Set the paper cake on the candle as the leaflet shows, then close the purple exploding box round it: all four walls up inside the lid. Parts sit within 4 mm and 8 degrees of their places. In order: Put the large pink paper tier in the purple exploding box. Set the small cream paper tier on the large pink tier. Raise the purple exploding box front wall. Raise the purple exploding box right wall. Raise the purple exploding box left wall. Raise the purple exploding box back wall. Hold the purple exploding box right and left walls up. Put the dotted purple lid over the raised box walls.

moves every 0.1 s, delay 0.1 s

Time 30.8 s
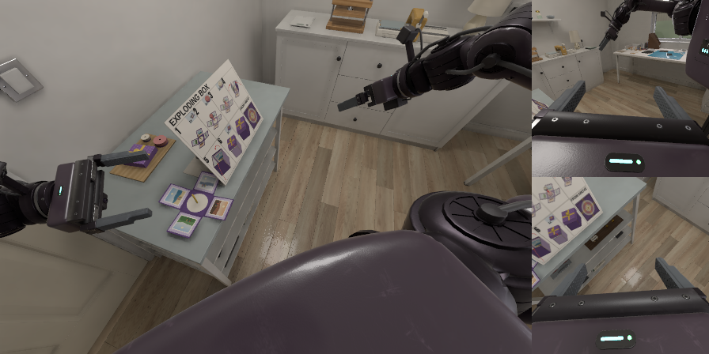C555 R562582375468573560588500547110e622536273 L446575302595507532530514406110e384583200

B495547424
B495546427
B496544430
B496541433
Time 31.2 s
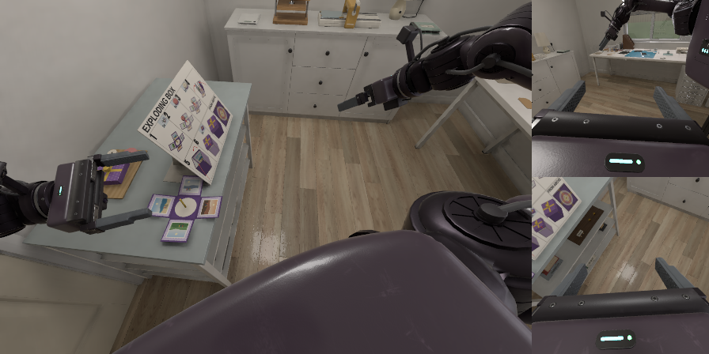C555 R562582375468573560588500547110e622536268 L446575302595507532530514406110e381583202

B496539437
B496537441
B496534445
B496531449
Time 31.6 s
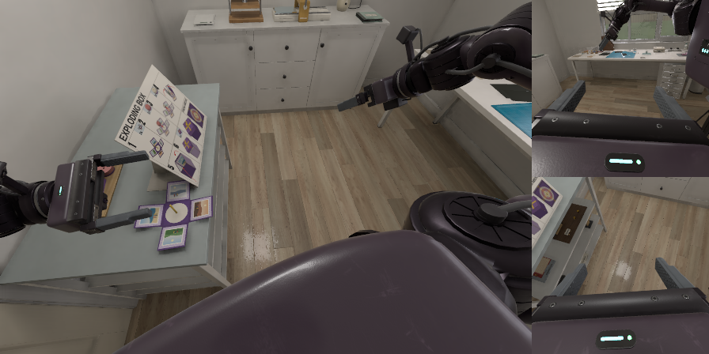C555 R563582375468573560588500547110e622536268 L447575302595507532531514406110e382583202

B496528455
B497525460
B497522465
B497519470
